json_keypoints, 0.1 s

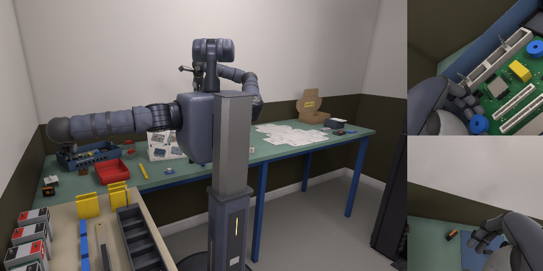R 560 -180 328, 0 1 -100, 88 -47 0, 29, tips 15 25 124, 24 69 125, 7 69 125, -10 40 66, -21 39 60. L 532 555 42, -1 0 -100, -98 -22 1, 23, tips 15 -27 124, 24 -64 125, 6 -66 125, -10 -40 66, -21 -39 59. Base. Camera -792 479 547, 84 -44 -31, -46 -89 1
{"right": {"points": [560.4, -180.5, 448.5, 538.6, -168.0, 328.5, 582.1, -191.3, 328.4], "thumb": [15.4, 24.9, 124.1], "index": [23.5, 69.4, 125.5], "middle": [6.6, 69.1, 125.2], "ring": [-9.9, 40.5, 66.4], "little": [-21.2, 38.9, 59.7]}, "left": {"points": [533.5, 555.5, 162.2, 511.3, 550.5, 42.4, 553.7, 559.9, 42.1], "thumb": [15.1, -26.7, 124.1], "index": [23.6, -64.3, 125.2], "middle": [6.0, -66.1, 125.3], "ring": [-10.0, -39.7, 66.2], "little": [-21.0, -38.6, 59.2]}, "base": [0.0, 0.0, 0.000]}

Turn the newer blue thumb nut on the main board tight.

{"right": {"points": [560.5, -180.6, 448.4, 538.7, -168.1, 328.5, 582.2, -191.4, 328.3], "thumb": [15.6, 25.4, 124.1], "index": [24.0, 69.0, 124.9], "little": [-21.0, 38.9, 59.8]}, "left": {"points": [533.1, 556.6, 162.0, 520.0, 557.5, 42.1, 543.9, 555.8, 41.9], "thumb": [17.7, -52.3, 116.1], "index": [22.0, -54.2, 121.7], "middle": [6.0, -53.2, 120.7], "ring": [-10.0, -40.2, 63.8], "little": [-20.5, -38.7, 56.7]}}
